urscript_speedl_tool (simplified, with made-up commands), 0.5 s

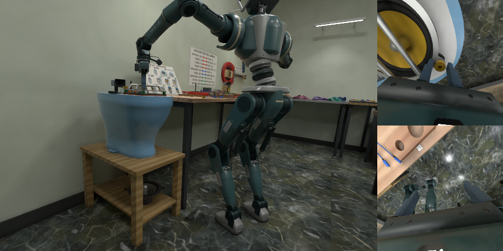R 486 -177 1612, 0 100 -1, 86 0 51, 110. L -237 -9 1018, 0 100 0, 27 0 -96, 33. Base. Camera 846, 1 18 98, 100 -5 0

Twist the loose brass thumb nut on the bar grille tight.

right: speedl(in_tool([0.000, 0.000, 0.000, 0.00, 0.00, 0.00]), a=5)
right: rq_move(0)
left: speedl(in_tool([0.000, 0.001, 0.000, 0.00, 0.00, -2.08]), a=5)
left: rq_move(178)
set_base([0.000, 0.000, 0.000])
